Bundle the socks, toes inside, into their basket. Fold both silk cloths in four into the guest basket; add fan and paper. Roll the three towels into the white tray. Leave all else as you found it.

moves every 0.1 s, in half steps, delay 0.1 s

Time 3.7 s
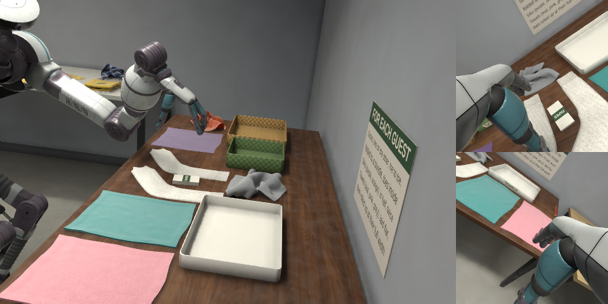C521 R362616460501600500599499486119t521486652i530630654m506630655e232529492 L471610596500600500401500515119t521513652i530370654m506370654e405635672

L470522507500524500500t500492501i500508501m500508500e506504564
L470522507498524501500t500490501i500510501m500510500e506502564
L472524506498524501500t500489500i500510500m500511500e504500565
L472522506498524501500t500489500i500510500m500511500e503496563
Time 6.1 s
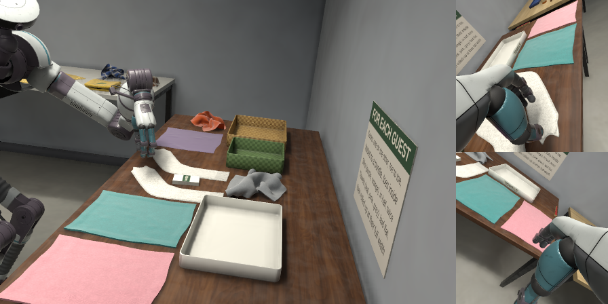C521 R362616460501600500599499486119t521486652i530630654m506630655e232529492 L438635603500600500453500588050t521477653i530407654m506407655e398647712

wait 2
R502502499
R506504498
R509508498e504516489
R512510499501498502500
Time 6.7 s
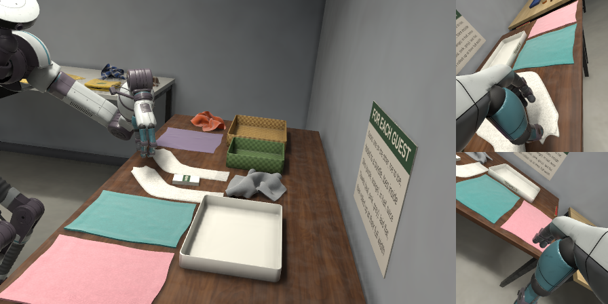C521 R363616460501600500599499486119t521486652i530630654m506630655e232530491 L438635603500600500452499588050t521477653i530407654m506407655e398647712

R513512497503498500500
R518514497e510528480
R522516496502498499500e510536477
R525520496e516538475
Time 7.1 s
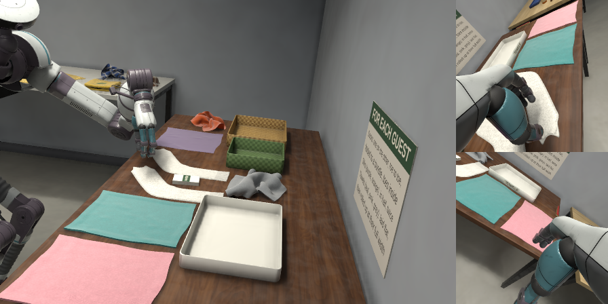C521 R366619460500600502599500487119t521486652i530630654m506630655e234536487 L438635603500600500452500588050t521477653i530407654m506407655e398647712

R528522497501498502500e518542474
R532522498501498502500e522544473
R536524498501496502500e528546471
R539526498e530550470
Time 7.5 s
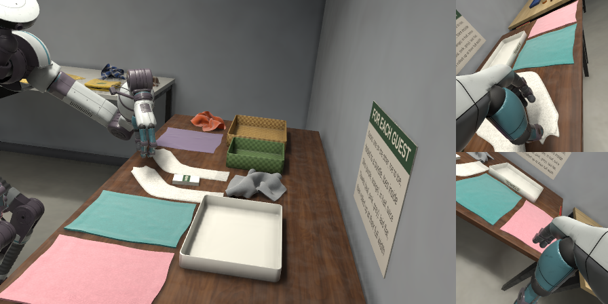C521 R372623459500600503599501488119t521486652i530630654m506630655e239545481 L438635603500600500452499588050t521477653i530407654m506407655e398647712

R546526500502496499500e534554469
R548528501e540556470
R554528501501498502500e543558470
R558528506500498503500e553560470
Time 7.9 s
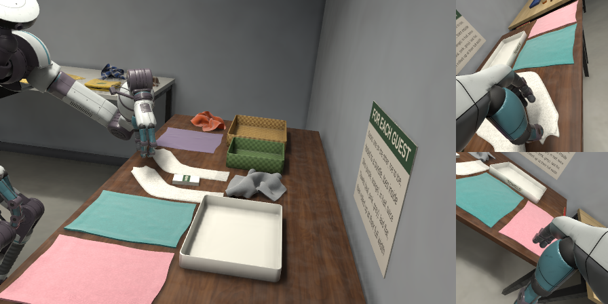C521 R380628459500600504600501491119t521486652i530630654m506630655e244553477 L438635603500600500452499588050t521477653i530407654m506407655e398647712

R563526507500496500500e552560473
R566526510500496500500e556562475
R571524514498498501500e563560477
R576524517498498501500e567562479
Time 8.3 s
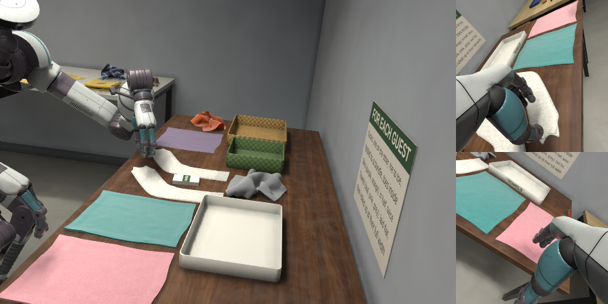C521 R392634460498600505600502493119t521486652i530630654m506630655e255566471 L438635603500600500452499588050t521477653i530407654m506407655e398647712

R579524520498498501500e575558483
R583518522497498500500e579556485
R585520528496498501500e583556490
R590514532496498501500e587554492
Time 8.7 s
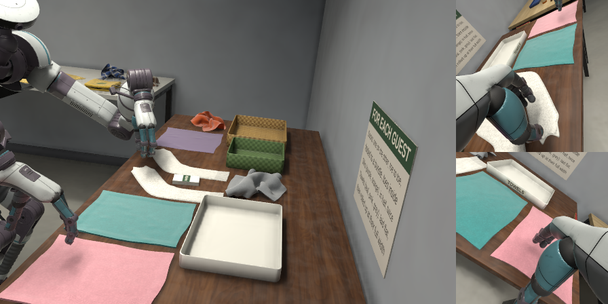C521 R410639464497600504600503494119t521486652i530630654m506630655e274581466 L438635603500600501452499588050t521477653i530407654m506407655e398647712

R590512539
R592510545
R592510551497500500500
R593508555e597536511
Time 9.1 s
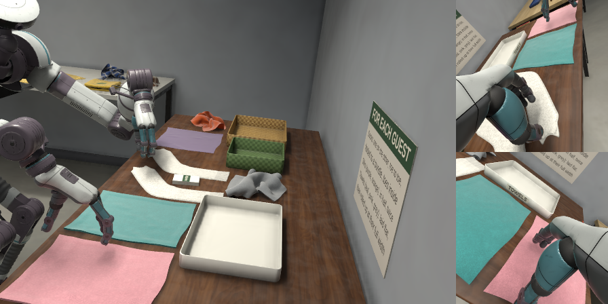C521 R429641472496600503600504495119t521486652i530630654m506630655e294591467 L438635603500600501452499588050t521477653i530407654m506407655e398647712

R593506562498502501500
R592502568
R590502575
R587500577499502498500
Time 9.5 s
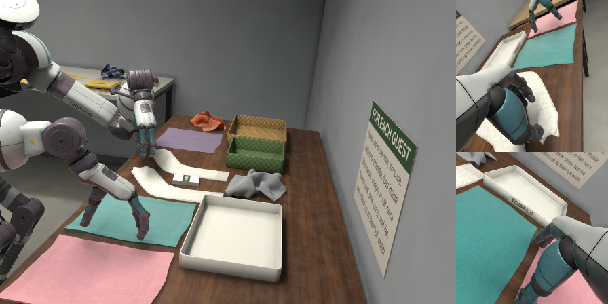C521 R447642485495600503600505494119t521486652i530630654m506630655e314598471 L438635603500600501452499588050t521477653i530407654m506407655e398647712

R585498581
R582496584499502498500e587512534
R578494586499504498500
R574490587
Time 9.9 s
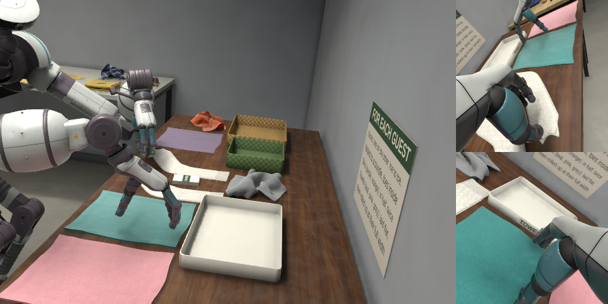C521 R463642499495600503600505493119t521486652i530630654m506630655e328601476 L438635603500600501452499588050t521477653i530407654m506407655e398647712

R568490589499502498500
R563488585499502498500
R560488585500502497500
R558486582499502496500m500502500
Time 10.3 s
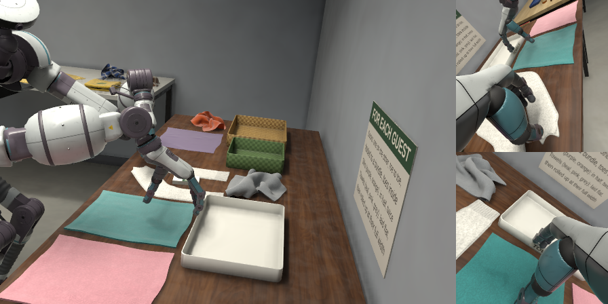C521 R477640517495600502599505491119t521486652i530630654m506629655e345603485 L438635603500600501452499588050t521477653i530407654m506407655e398647712

R552484581498502497500
R546482576e558492543
R540484572499502498500e552490541
R537482568498504497500
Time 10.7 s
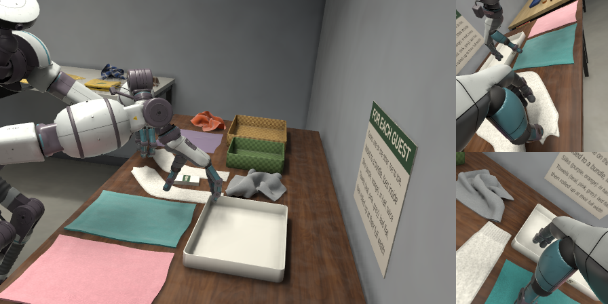C521 R489636535497600502599504489119t521486652i530630654m506630655e361603496 L438635603500600501452499588050t521477653i530407654m506407655e398647712

R534484564
R531486560498502497500
R526486553
R521486547500502497500
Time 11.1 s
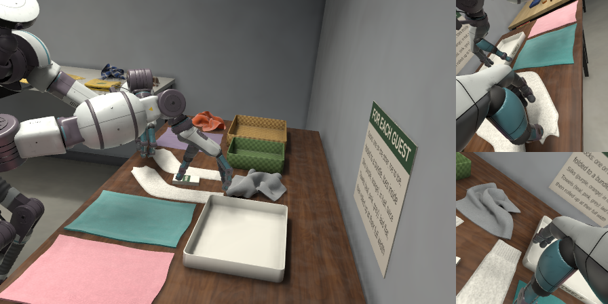C521 R496633548498600501599502487119t521486652i530630654m506630655e369602504 L438635603500600501452499588050t521477653i530407654m506407655e398647712

R518486539500502497500
R514490535
R512492529499500498500
R509496521
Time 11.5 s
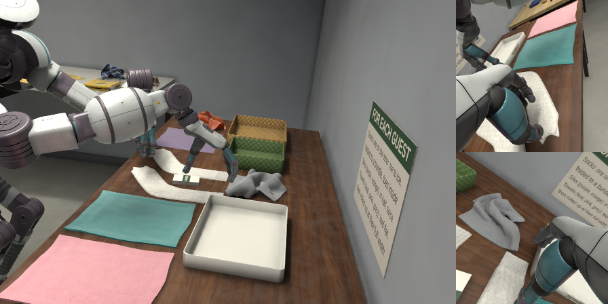C521 R499631556499600501599501486119t521486652i530630654m506630655e374602509 L438635603500600500452499588050t521477653i530407654m506407655e398647712

R505496514499500498500
hold
hold
hold
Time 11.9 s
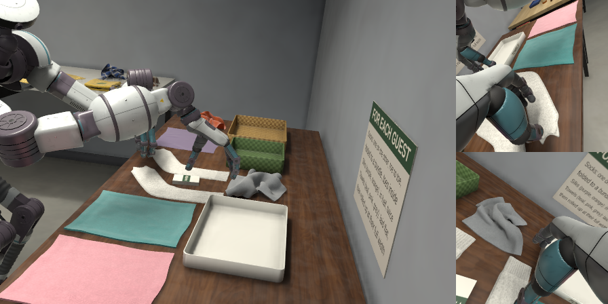C521 R500630558500600500599500486119t521486652i530630654m506630655e375602510 L438635603500600500452499588050t521477653i530407654m506407655e398647712

Le506490511
Le516466533
Le520446550
Le521436554
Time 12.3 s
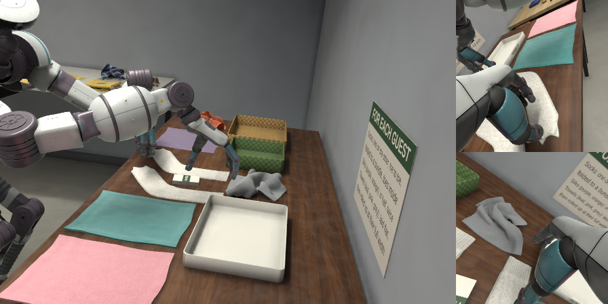C521 R500630558500600500599500486119t521486652i530630654m506630655e375602510 L438635603500600501452499588050t521477653i530407654m506407655e399644715

Le520434553
Le519432551
Le518430547
Le516428543
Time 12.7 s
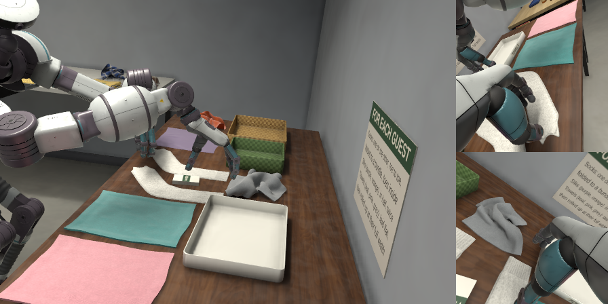C521 R500630558500600500599500486119t521486652i530630654m506630655e375602510 L438635603500600501453499588050t521477653i530407654m506407655e405627727

Le514428537
Le510434533
hold
hold
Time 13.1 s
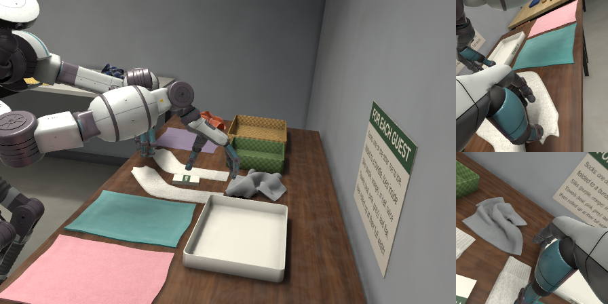C521 R500630558500600500599500486119t521486652i530630654m506630655e374602510 L438635603500600501453499588050t521477653i530407654m506407655e407615733

hold
hold
hold
R500506500t500501500i500499500m500498500 L500504500
R501512502t500504501i500496501m500495500 L502508499
